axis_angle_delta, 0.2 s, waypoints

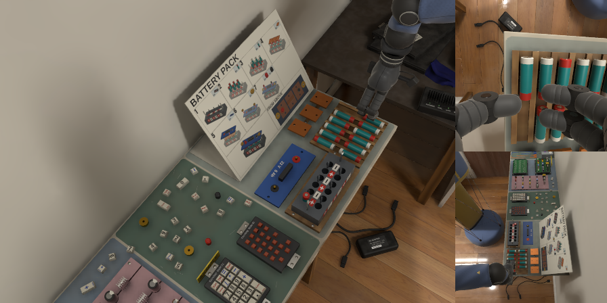R 821 -312 60, -8 15 -98, -48 86 17, 20, tips 0 -22 158, 15 20 160, -15 20 160. Base. Camera 227 318 1092, 53 -15 -83, -40 -91 -9

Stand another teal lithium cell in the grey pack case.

position: 0.1 -0.3 -0.9; rotation: -0.32 -0.73 0.60 0.6; gripper: 2.0; thumb: 0.0 0.0 0.0; index: 0.0 0.0 0.0; middle: 0.0 0.0 0.0
base: 0.0 0.0 0.0
